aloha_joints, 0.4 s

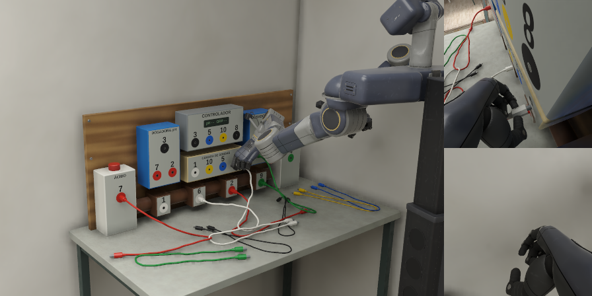R joints -4 111 -128 88 81 -115 162, 495 -147 299, 33 -44 -84, 14 -85 50, 13, tips 17 27 106, 17 67 107, 6 43 74, -10 40 66, -21 39 59. L joints 17 65 -61 48 20 -94 141, 670 268 145, 45 -6 -89, 31 -93 22, 1, tips 17 -36 105, 18 -59 107, 7 -45 63, -10 -43 56, -22 -42 51. Torso joints 645. Base. Camera -1180 1073 769, 90 -35 -26, -36 -93 1
[0.292, 1.127, -1.067, 0.832, 0.345, -1.644, 2.458, 0.01, 0.017, -0.036, 0.105, 0.018, -0.059, 0.107, 0.007, -0.045, 0.063, -0.010, -0.043, 0.056, -0.022, -0.042, 0.051, -0.075, 1.946, -2.228, 1.535, 1.412, -2.014, 2.819, 0.13, 0.017, 0.027, 0.106, 0.017, 0.067, 0.107, 0.006, 0.043, 0.074, -0.010, 0.040, 0.066, -0.021, 0.039, 0.059, 0.645, 0.000, 0.000, 0.000]

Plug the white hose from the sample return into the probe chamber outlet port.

[0.249, 1.162, -1.049, 0.734, 0.354, -1.613, 2.448, 0.00, 0.022, -0.058, 0.089, 0.025, -0.033, 0.086, 0.007, -0.044, 0.063, -0.010, -0.043, 0.055, -0.022, -0.042, 0.051, -0.076, 1.942, -2.230, 1.528, 1.410, -2.012, 2.814, 0.14, 0.017, 0.027, 0.106, 0.017, 0.067, 0.107, 0.006, 0.044, 0.075, -0.010, 0.040, 0.066, -0.021, 0.039, 0.059, 0.645, 0.000, 0.000, 0.000]
